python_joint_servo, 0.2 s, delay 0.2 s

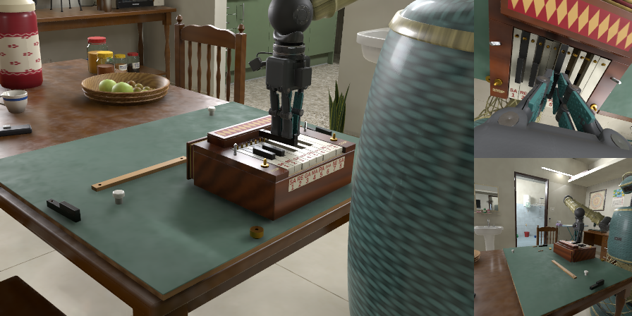R joints 138 48 49 135 113 69 71, 505 -174 156, -3 0 -100, 0 -100 0, 11. Torso joints 507. Base. Camera -169 682 508, 64 -68 -36, -72 -70 3
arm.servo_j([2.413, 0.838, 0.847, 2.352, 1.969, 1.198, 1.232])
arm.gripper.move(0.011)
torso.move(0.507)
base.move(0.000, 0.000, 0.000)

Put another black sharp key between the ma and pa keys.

arm.servo_j([2.405, 0.836, 0.840, 2.355, 1.955, 1.188, 1.236])
arm.gripper.move(0.006)
